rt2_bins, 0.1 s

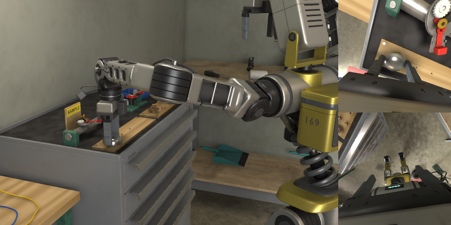R 276 -41 299, 0 0 -100, 0 -100 0, 110. L 312 512 25, 0 -1 -100, 71 -70 0, 57. Base. Camera -708 1017 453, 78 -55 -30, -57 -82 1

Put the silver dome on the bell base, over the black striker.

0 128 128 128 128 128 128 0 128 128 131 128 128 128 146 128 128 128
